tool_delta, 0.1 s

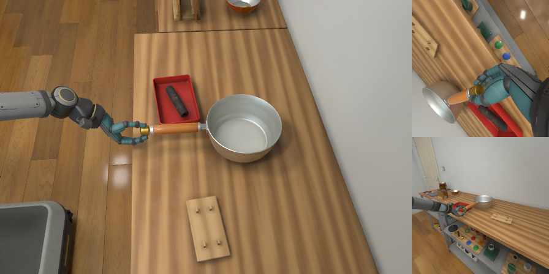R -139 794 589, 99 0 12, 2 98 -17, 24, tips 12 20 105, 21 54 106, 5 58 105. Base. Camera 868, 3 81 59, 100 -4 0

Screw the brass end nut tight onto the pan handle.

R500500500500500469518t500489500i500513499m500510500
